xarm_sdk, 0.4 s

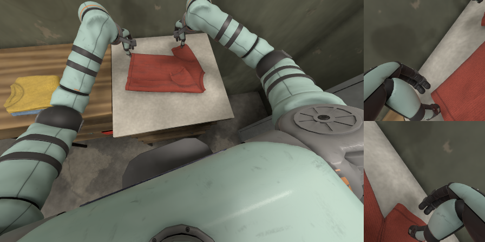R 617 -215 53, 2 0 -100, 100 6 2, 31, tips 13 18 104, 18 62 105, 3 62 105. L 630 10 53, 2 -1 -100, -94 35 -2, 30, tips 13 -19 104, 18 -60 105, 4 -61 105. Base. Head -20 63. Camera 137 -23 477, 26 -16 -95, -34 -94 6
right.set_servo_cartesian([616.7, -214.9, 53.4, 179.1, 0.1, 93.5])
right.set_gripper_position(328)
right.move_thumb(12.8, 18.0, 103.8)
right.move_index(17.5, 61.6, 105.2)
right.move_middle(3.5, 62.0, 104.8)
left.set_servo_cartesian([630.1, 9.7, 52.9, -179.0, 0.0, -110.3])
left.set_gripper_position(312)
left.move_thumb(12.9, -18.7, 104.1)
left.move_index(17.9, -60.3, 105.3)
left.move_middle(3.8, -61.5, 104.9)
base.move(0.0, 0.0, 0.0)
head.move(-20.3, 63.0)

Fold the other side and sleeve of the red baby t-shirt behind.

right.set_servo_cartesian([631.0, -223.0, 39.0, 182.0, -0.2, 96.0])
right.set_gripper_position(358)
right.move_thumb(12.8, 16.0, 104.0)
right.move_index(17.5, 62.0, 105.9)
right.move_middle(3.5, 62.6, 104.9)
left.set_servo_cartesian([649.8, 2.7, 38.7, -181.7, 0.0, -109.8])
left.set_gripper_position(337)
left.move_thumb(13.0, -17.0, 104.1)
left.move_index(17.8, -60.7, 105.1)
left.move_middle(3.8, -61.9, 105.0)
